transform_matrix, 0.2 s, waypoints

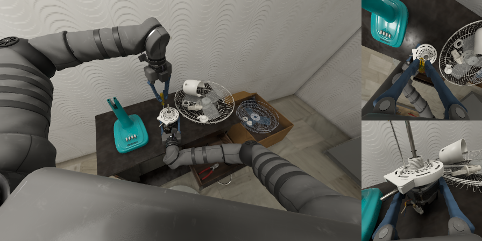R 508 148 344, 95 29 -11, 29 -96 -3, 92. L 498 169 537, 0 2 -100, 74 -67 -2, 13. Camera 91 12 942, 57 9 -81, 16 -99 0
right matrix: 0.111 0.287 0.951 0.508 0.006 -0.957 0.288 0.148 0.994 -0.026 -0.108 0.344; gripper: 0.092
left matrix: 0.667 0.745 -0.004 0.498 0.745 -0.667 0.024 0.169 0.015 -0.019 -1.000 0.537; gripper: 0.013

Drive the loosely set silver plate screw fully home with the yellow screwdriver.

right matrix: 0.114 0.298 0.948 0.508 0.006 -0.954 0.299 0.148 0.994 -0.028 -0.110 0.344; gripper: 0.083
left matrix: 0.976 0.218 -0.006 0.499 0.219 -0.976 0.024 0.168 -0.001 -0.025 -1.000 0.530; gripper: 0.000
